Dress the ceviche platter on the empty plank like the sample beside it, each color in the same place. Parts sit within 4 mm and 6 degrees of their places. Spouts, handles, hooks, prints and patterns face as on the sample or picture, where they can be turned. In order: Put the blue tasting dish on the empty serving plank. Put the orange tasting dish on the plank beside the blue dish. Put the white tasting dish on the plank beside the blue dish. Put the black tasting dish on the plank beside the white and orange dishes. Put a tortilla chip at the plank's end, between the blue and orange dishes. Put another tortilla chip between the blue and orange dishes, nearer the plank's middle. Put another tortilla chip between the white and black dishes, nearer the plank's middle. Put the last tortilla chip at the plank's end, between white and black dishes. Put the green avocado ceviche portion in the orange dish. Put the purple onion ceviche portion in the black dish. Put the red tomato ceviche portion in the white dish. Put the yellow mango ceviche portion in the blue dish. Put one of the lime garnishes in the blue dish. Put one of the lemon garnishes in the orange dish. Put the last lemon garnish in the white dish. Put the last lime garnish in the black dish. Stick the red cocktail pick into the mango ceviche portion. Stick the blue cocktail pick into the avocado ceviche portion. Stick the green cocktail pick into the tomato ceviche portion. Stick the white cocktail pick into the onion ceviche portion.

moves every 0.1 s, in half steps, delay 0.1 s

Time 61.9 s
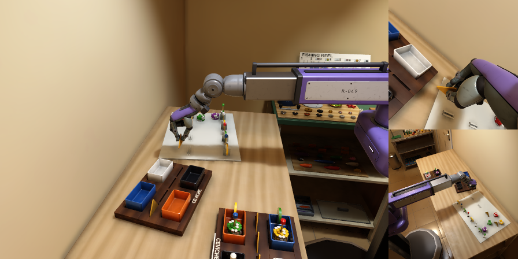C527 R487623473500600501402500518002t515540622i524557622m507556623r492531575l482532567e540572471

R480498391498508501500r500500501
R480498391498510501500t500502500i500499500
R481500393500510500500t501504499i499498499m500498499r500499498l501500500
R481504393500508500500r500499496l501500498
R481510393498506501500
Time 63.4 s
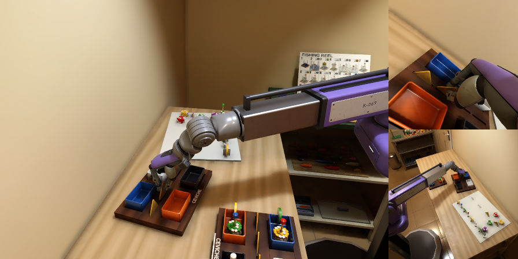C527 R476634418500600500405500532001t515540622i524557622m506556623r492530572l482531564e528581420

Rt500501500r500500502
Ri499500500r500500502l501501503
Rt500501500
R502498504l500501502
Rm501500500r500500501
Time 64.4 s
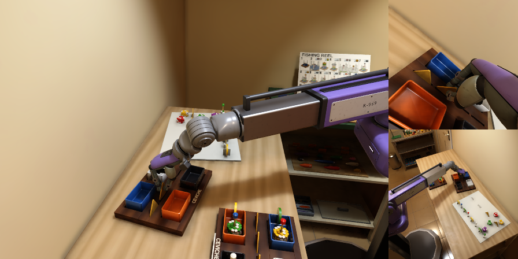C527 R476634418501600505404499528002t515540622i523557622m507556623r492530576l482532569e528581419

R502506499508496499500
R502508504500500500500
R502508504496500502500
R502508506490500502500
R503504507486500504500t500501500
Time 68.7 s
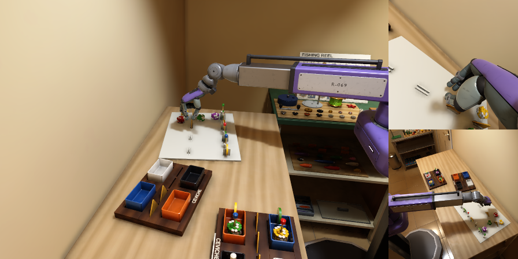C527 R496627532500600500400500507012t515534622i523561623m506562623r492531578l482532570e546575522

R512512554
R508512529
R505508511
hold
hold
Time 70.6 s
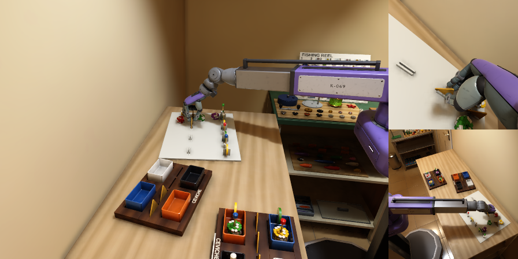C527 R497637545500600500400500506012t515534622i523561623m506562623r492531578l482532570e546584534

hold
R503500501
Rt500503500i500497499m500496499
Rt500502499i500499500m500498499
Rt501504499i500499500m500497499r500499497l501499498
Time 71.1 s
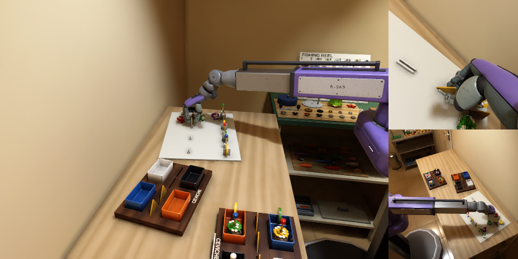C527 R497638545500600500400500506009t515535622i523559622m506560623r492531578l482532570e546585534

Rt500502500i500501500m500498500r499500500l500500501
Rt500502501i500498500m500497501l500500501
Rt500501500i500499500m501500500
Rt500503498i500497499m500499499r500499497l501500498
Rt500501500m500499500r500500499l501500500
Rt500502500i500499500m500498500
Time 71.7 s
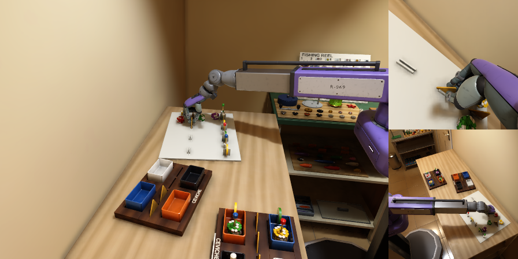C527 R497638545500600500400500506003t515540621i523557622m506557622r491531577l482532569e546585534

Rt500503500r500499497l501500498
Rr501499496
Ri500499500m500498499l501499496
Rm500497499r500499496l501499497
R502496499r500499496
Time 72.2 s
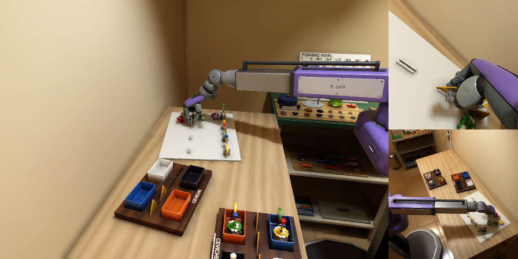C527 R497638545500600500400500506001t515541621i523557622m506556623r492530574l482531566e546585534

R502488499t500503499i500499500l501500498
R501476497r500500497
R499458487
R497444473t500502499r500500499l501500501
R493442442500504500500m500499500
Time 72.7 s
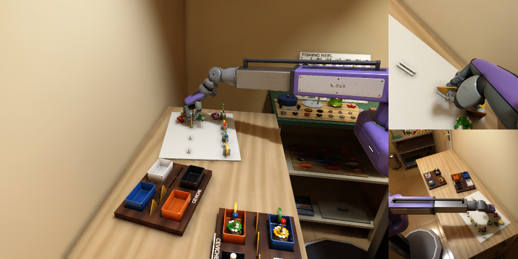C527 R497634544500600500400500506001t515540621i524557622m507555623r492530571l483531563e546581533

R490450415500506500500t500501500r500500501l500501502
R488464396500506500500l500501502
R487476393500506500500l500501502
R486486391498508501500r499500501l500500502
R486492391498508501500i500501500
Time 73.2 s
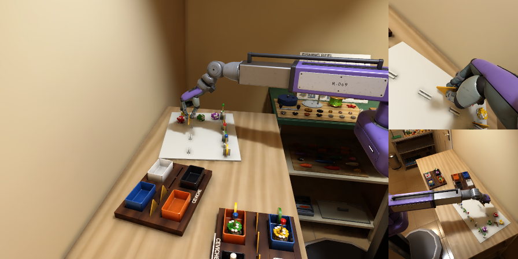C527 R494623520500600500401500511001t515540622i524557622m507556623r492530573l482532565e545572508

R486498391500508500500r500501501l501500502
R486498391500508500500t500501499r500501501l501501502
R485498389498508501500r500501501l501501502
R486498391498508501500i500499500r500500501
R486498391500508500500t500502500
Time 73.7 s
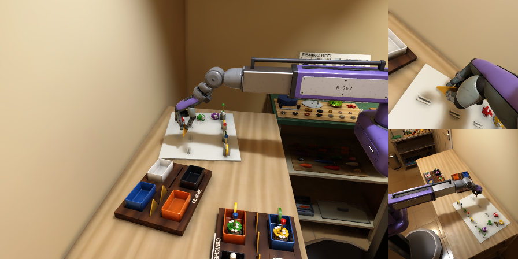C527 R490622494500600500402500518002t515540621i524558622m507555623r492531575l482532567e543571487

R486498391500508500500t500504499i500498499m499498499r500499498
R486498391498506501500r500499496l501500499
R488500390498506501500t500503499l501500498
R488502390498508501500
R486506391500508500500r500500497l501500499
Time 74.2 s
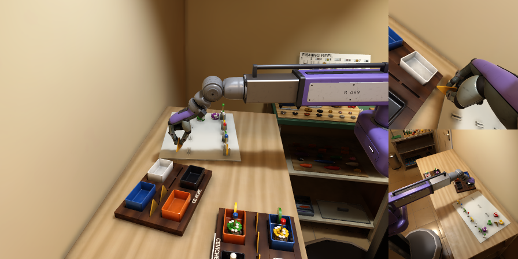C527 R486623465500600500403500525000t515541622i524557621m506555623r492530574l483532566e539571461

R485512393500506500500t500504499r500500497l501500499
R487520397500506500500
R490532415498506501500
R493540438498504501500
R497536468
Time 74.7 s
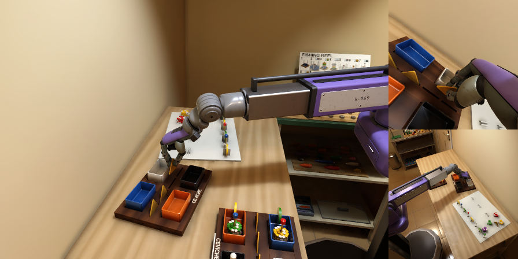C527 R482628438500600500405500531000t515541622i524557621m506555623r492530572l483531564e535576437

R500524489
R502512499500500500500
hold
R503498501
hold
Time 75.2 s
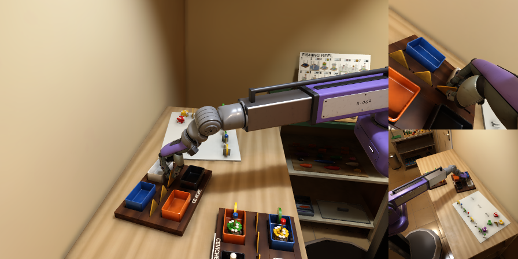C527 R482634434500600500405500532000t515541622i524557621m506555623r492530572l483531564e534581433

hold
hold
hold
R502498504
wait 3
R504496498510490498500
R505498496520482496500
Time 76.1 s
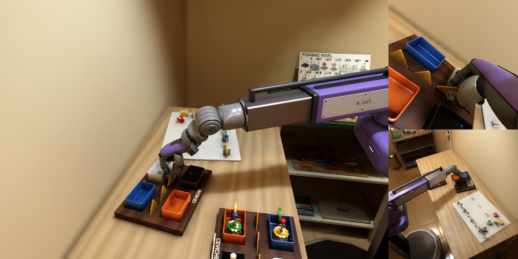C527 R481634434500600500405500531000t515541622i524557621m506555623r492530572l483531564e534581433

R502502495518484497500
R502506499
R503508501
R502508504496500502500
R502508506490500502500
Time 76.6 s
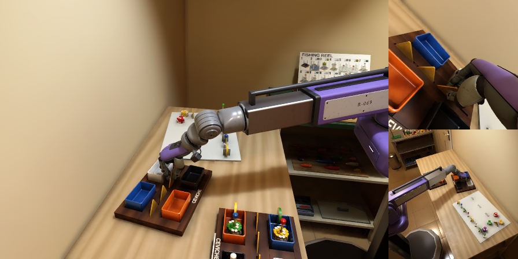C527 R482635434502599510403499522000t515541622i524557621m506555623r492530572l483531564e534582431

R503506507486500504500t500502499
R503502507t500501500i500499500m500499500r500500499
R502500504496500502500t500499500i500501500m500501500r500500499l501500500
Rr499500500l499500500
Rt500499500i500502500m500501500r499500500l500500501
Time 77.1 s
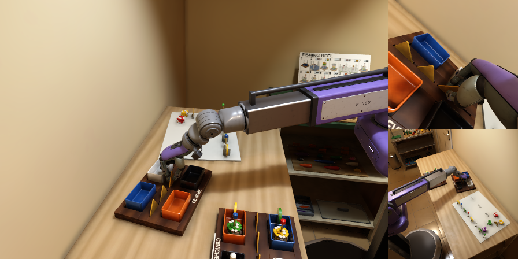C527 R482637434500600504403499522002t515540622i524558621m506556623r492530572l483531564e535584434

R503498501t500499500m500502500r500500499l500500501
Rt500498500i500502500m500502500r501500500l501500500
Rt500497500i500502501m500503500r500500501l501500501
Rt500496500i500504501m500503500r500501503l500501502
Rt500496500r499501503
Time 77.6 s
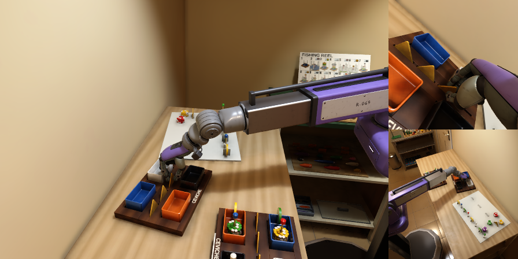C527 R482637434500600504403499523007t515537622i524561622m506559623r492530573l483531564e535584434

Rr499501503l500501502
Rr499500503l500501502
Rr500500502l500501502
Ri500499500r500500502l500500502
Ri500498500l500500503
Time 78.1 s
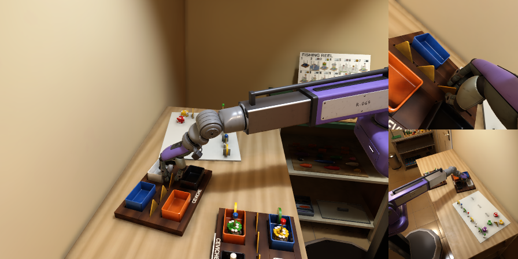C527 R482637434500600504403499523013t515534622i524563622m506561623r491531577l482533568e535584434

Rl500500503
Rl500500501
Rl500500501
hold
hold
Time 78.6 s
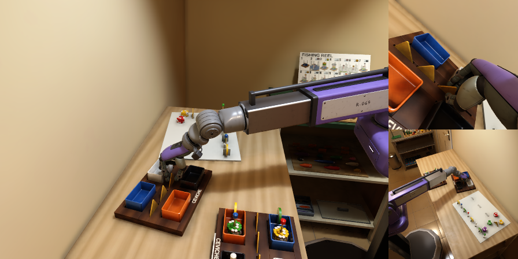C527 R482637434500600504403499523012t515534622i524561622m506561623r491531578l482532570e535584434

hold
hold
hold
R503486501
R503474503
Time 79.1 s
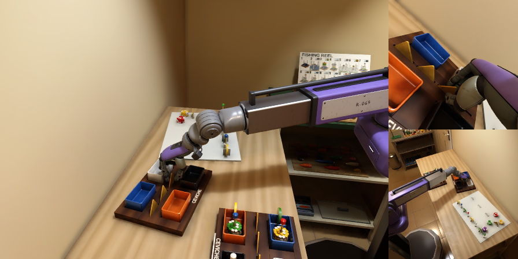C527 R482636434500600504403499523012t515534622i524561622m506561623r491531578l482532570e535583434

R504462509
R503456523
R507462551
R512474584498498501500
R516484604498496501500
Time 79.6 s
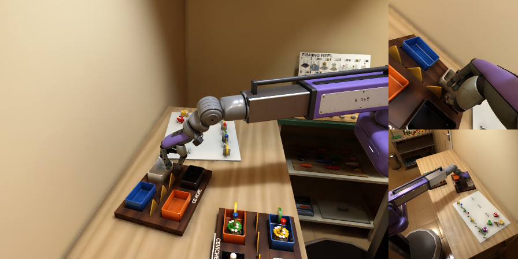C527 R483628441500600503403499522012t515534622i524561622m506561623r491531578l482532570e535577439

R517490612
R515494613500496500500
R515496613500496500500
R515498613500496500500
R516498615500496500500
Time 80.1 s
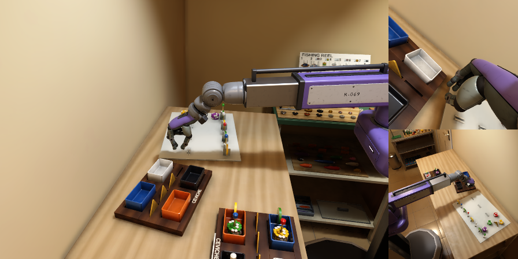C527 R486626470500600502402499519012t515534622i524561622m506561623r491531578l482532570e539575463

R516498615500496500500
R517498612500496500500
R516498610500496500500
R515498613500496500500
R515498613500496500500
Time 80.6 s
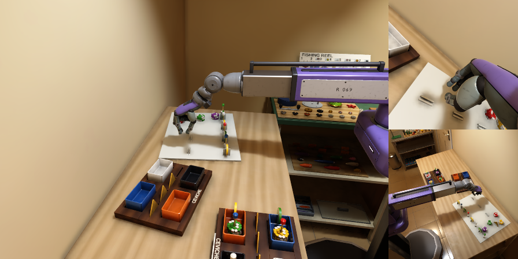C527 R490627499500600501401499515012t515534622i524561622m506561623r491531578l482532570e542575489

R515498613500496500500
R517498612500496500500
R517498612500496500500
R515498613500496500500
R515498611500496500500
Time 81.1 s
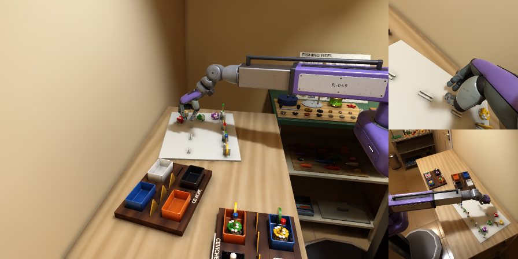C527 R494627528500600501401500511012t515534622i524561622m506561623r491531578l482532570e545575515

R516500610500496500500
R517500612500496500500
R516502610500496500500
R516502609
R513506597500498500500
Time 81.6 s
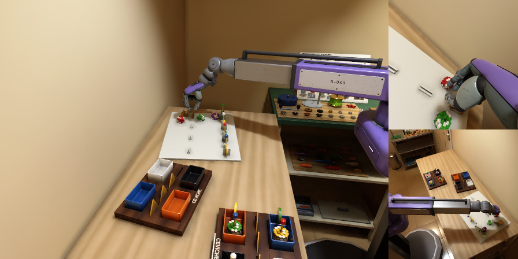C527 R498627560500600500400500507012t515534622i524561622m506561623r491531578l482532570e546576547

R512508580500498500500
R509510551
R505512526
R502508510500500500500
hold
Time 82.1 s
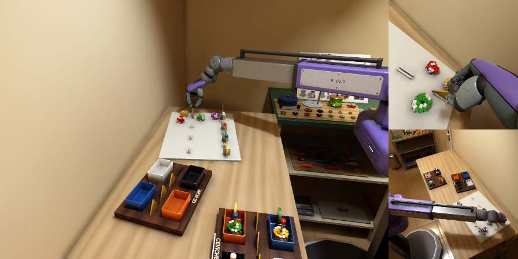C527 R499630572500600500400500506012t515534622i524561622m506561623r491531578l482532570e547578558

hold
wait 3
R503496497
hold
hold
hold
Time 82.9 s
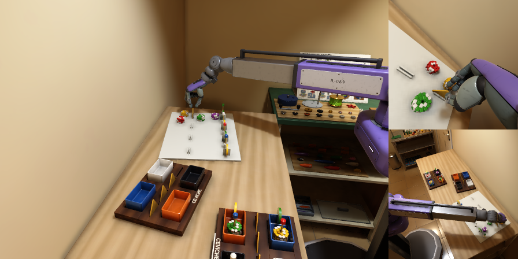C527 R499630572500600499400500506012t515534622i524561622m506561623r491531578l482532570e547578559

R498506501
R496514502502500499500
R498526501
R500532500
R502530499
R502522499
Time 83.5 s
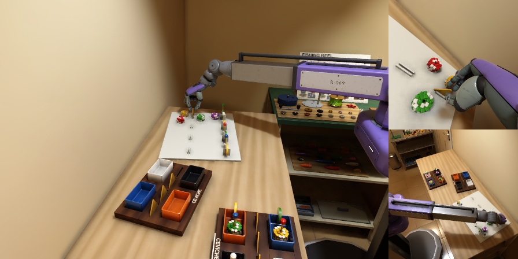C527 R499635572500600500400500506012t515534622i524561622m506561623r491531578l482532570e546582559

R502510499
R502502499
hold
Rt500503500m500496500
Rt500505500i500498500
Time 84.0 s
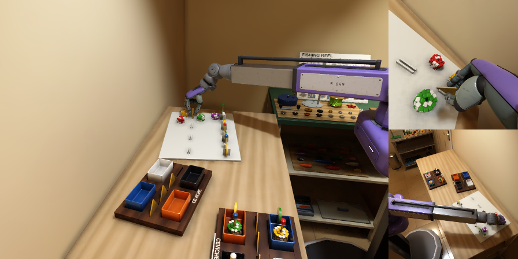C527 R499639572500600500400500506011t515535622i524561622m506560623r491531578l482532570e546585559

hold
hold
Ri500497499
Rt500502499i499499500m500498499r500500499
Rt500504499i499498500m500497499r500499496l501499498
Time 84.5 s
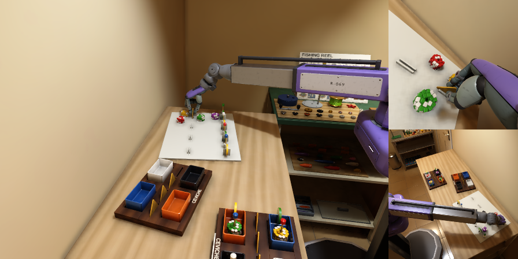C527 R499639572500600500400500506004t515539622i524558622m506557623r491531578l482532570e546585559

Rt500500501i500501500m501500500r500500499l500500501
Rt500498500i500498499
Rt500503499i500499500m500498499r500500499l500500501
Rt500505498r500499496l501500498
R502496499m499497499l502499496
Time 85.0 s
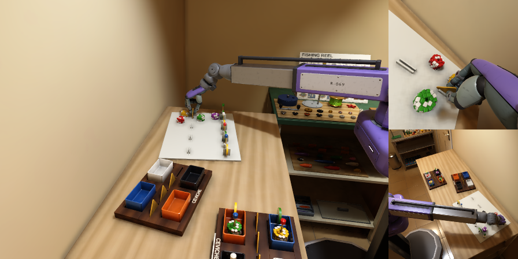C527 R499639572500600500400500506002t515540622i523557622m507556623r491531577l482532570e546585559

R502488499r500499496
R502478495t501503499r500499496l501500497
R500468474m500497499r500499496
R497464447500502500500i500499500
R493472418500504500500t500503499r500500497
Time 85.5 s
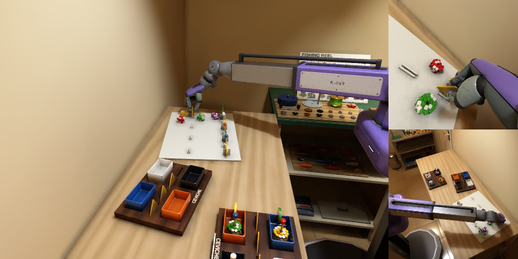C527 R498634569500600500400500506001t515541621i523557622m506555623r492530572l482531564e546582557

R491480397500506500500
R491486387500506500500
R491492387500506500500r500500499
R491496387498506501500t500502500m500499500
R490498385498508501500r500501500l501500501
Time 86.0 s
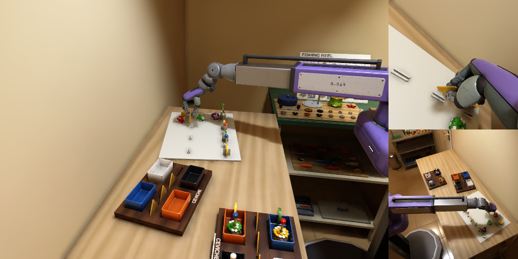C527 R495630539500600500401500512001t515540622i524557622m506555623r492530571l482531564e545578527

R491498387500508500500r500500501l501500502
R491498387500508500500t500501499i500501500
R493496386498506501500r500500501l500500503
R493498386498506501500r500500501
R491498387500508500500t499500500r500501501l500501503
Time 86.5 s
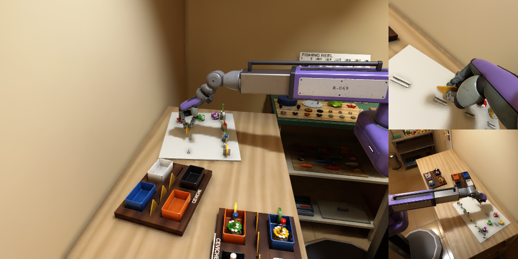C527 R493630513500600500402500518002t515540622i524558622m506555623r492530573l482531566e545578505

R491498387500508500500t500502500i500499500
R491498387498506501500t500504499i500498500m500498499r500500499l501500500
R491498387498506501500r500499497l501500499
R492498388500508500500t500502499
R492500388500508500500r499500498
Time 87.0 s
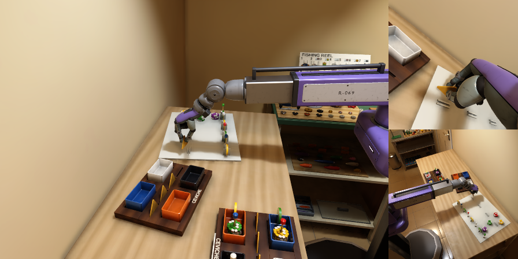C527 R490630483500600500403500525001t515541622i524557622m506555623r492530574l482531566e543578479

R491502387498506501500t499501500i499500500m500499500r499500500
R491502391498504501500i500501500l500500502
R493504401500504500500r500500501
R493508418500504500500r500500501
R497512447l501501502
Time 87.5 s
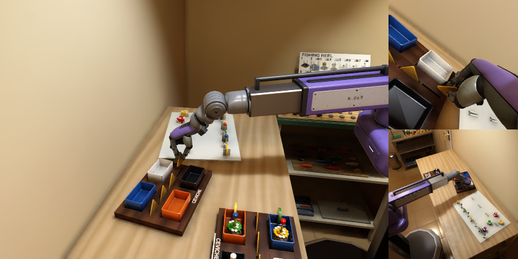C527 R488631455500600501405500530002t515540622i524558622m506555623r491530574l482531567e541579453

R500514474r500500501
R501508493t500501500
R502502499
Rm500499499
Rt500501499
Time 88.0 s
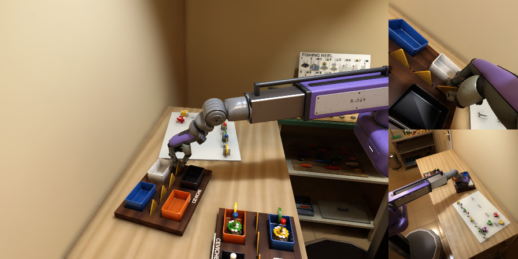C527 R487634450500600500405500530002t515540622i524558622m506555623r492530576l482532568e540581447

R501498502500502500500l500500501
hold
hold
R503496501
Rt500502500i500499500
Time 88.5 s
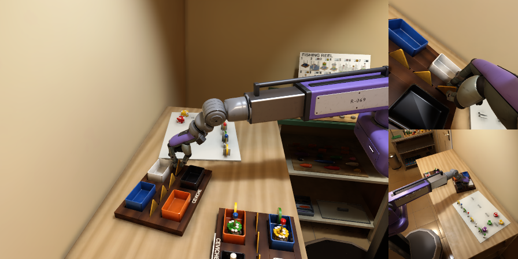C527 R487634450500600500405500531002t515540622i524558622m506555623r492530576l482531569e540581447

Rt500502499
R503498503r500500499l501500500
hold
R502496504t500501500
R502496504t500502500
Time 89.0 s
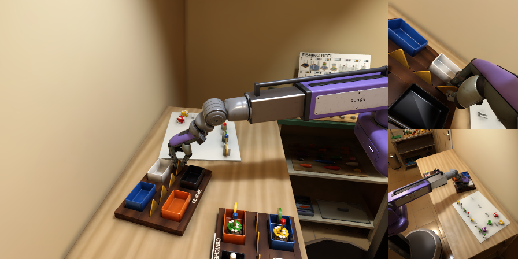C527 R487634450500600500405500531002t515540622i524558622m506555623r492530576l482531568e540581447

Rt500503500i500499500r500500498l501500499
Rt500503499
R502498499503492501500t500502499
R503500497512480502500t500501499
R505502496514478503500l500501501
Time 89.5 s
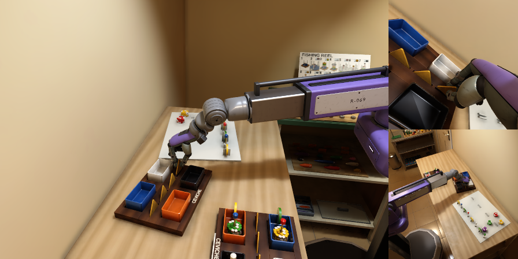C527 R487634450500600502404499528001t515540622i524558622m506555623r492531575l482531567e540581447

R503506497510486502500r499500500
R503508501t500501500m500499500r500500501
R502510504496500502500l501500502
R502508506492500501500i500501500
R503508507487500501500
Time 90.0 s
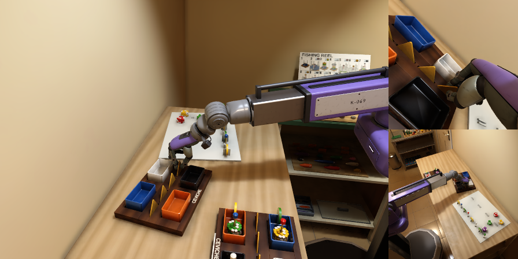C527 R487636449498600506402497519001t515540622i524558622m506555623r492531576l482532568e541583446

R505504507488500503500i500501500l500501500
Rt500499500i500499500m500500499l500500499
Ri500499500m500501500
R501498502t500499500i500501500
Rt500499500m500502500
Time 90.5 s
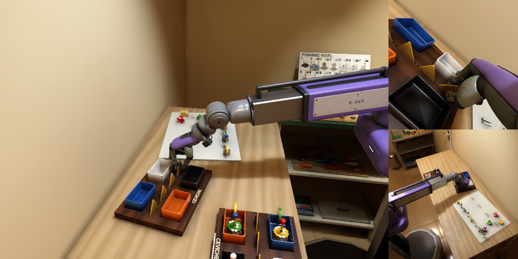C527 R488637450496600500402496519003t515539622i524558622m507556623r492531576l482531568e542584450

Rt500498500i500502500m500502500
Rt500495500i500503501m500505500r500500501l500501501
Rl500501502
Ri500501500
Rr499501501l500500502
